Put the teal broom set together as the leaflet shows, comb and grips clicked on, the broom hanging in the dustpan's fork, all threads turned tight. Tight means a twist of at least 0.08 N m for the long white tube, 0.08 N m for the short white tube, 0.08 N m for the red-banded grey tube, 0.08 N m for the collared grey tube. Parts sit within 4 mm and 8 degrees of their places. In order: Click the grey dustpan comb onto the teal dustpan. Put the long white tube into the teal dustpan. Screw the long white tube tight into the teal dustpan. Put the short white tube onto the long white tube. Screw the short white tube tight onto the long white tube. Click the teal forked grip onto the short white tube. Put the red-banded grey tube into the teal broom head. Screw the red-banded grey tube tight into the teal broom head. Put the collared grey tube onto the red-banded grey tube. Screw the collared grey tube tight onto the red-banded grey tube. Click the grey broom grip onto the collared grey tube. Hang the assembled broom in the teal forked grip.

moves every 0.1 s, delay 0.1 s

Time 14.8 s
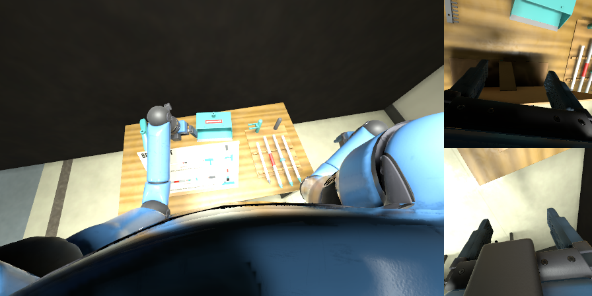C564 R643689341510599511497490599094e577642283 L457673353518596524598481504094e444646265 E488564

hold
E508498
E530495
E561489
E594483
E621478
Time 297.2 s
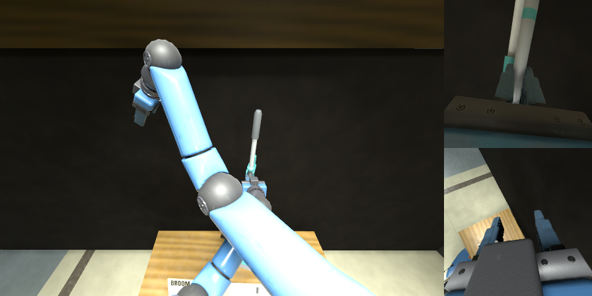C534 R437556379449575542532472590054e498572314 L531639397500531595400500501018e480641282 E500534

hold
hold
hold
L500500499
L500500494
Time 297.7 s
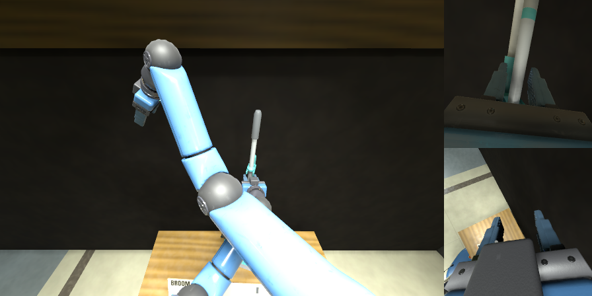C534 R437556379449575542532472590054e498572314 L531639397500531595400500501037e480641282 E500534

L500499488
L500499480
L500500474
L498500469
L497499464
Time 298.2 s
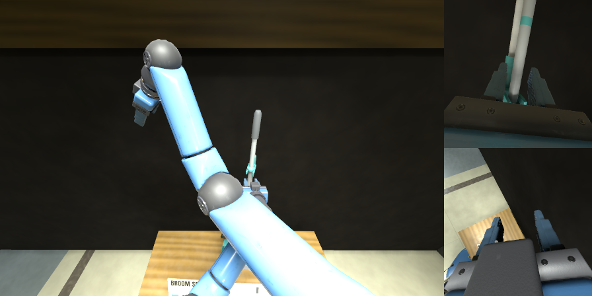C534 R437556379449575542532472590054e498572313 L531639389501531595400500501037e478645277 E500534

L494500462
L492500462
L492500466
L493500474
L496500486
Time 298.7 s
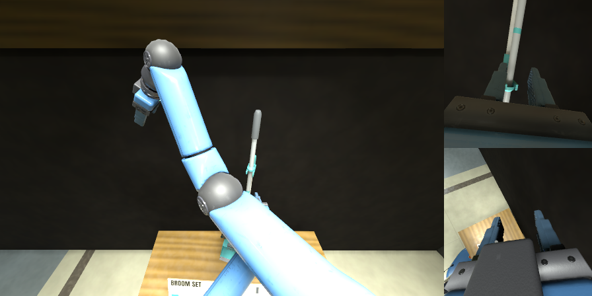C534 R437556379449575542532472590054e498572314 L527639367501531595400500501037e471653263 E500534

hold
hold
hold
L500499500
hold
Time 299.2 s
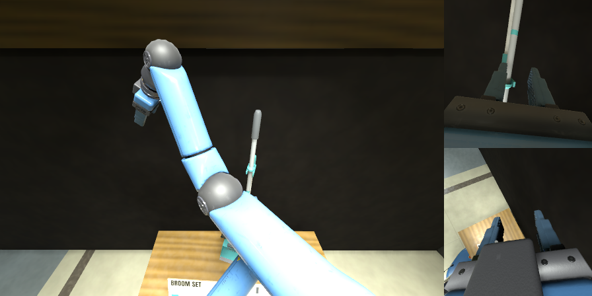C534 R437556379449575542532472590054e498572313 L527640365500531595400499501037e470653262 E500534

hold
hold
hold
hold
hold
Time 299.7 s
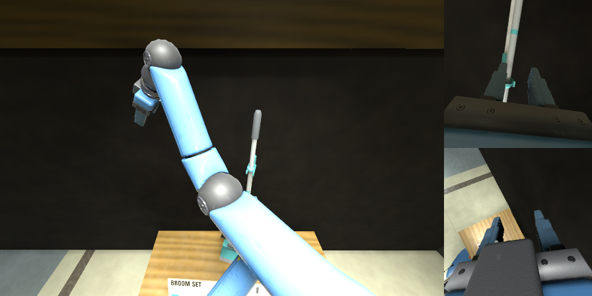C534 R437556379449575542532472590054e498572314 L527639365500531595400500501037e470653262 E500534

hold
hold
hold
hold
hold
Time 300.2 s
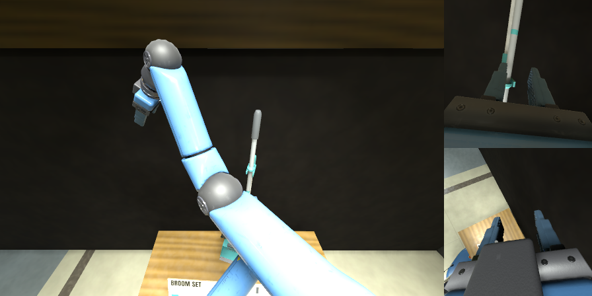C534 R437556379449575542532472590054e498572314 L527639365500531595400500501037e470653262 E500534

done
